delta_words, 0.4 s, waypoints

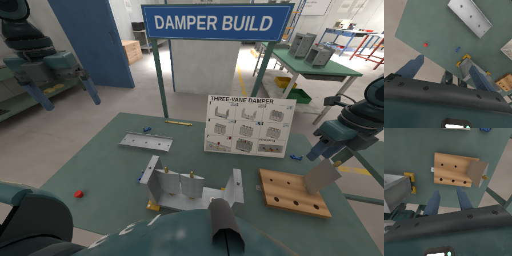R 377 312 228, 0 100 1, 99 0 16, 40. L -338 190 319, 0 100 0, 97 0 25, 110. Base. Head 11 42. Camera 574, 0 67 74, 100 0 0

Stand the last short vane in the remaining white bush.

R right 107 down 24 away 11 cw 20 B500500500
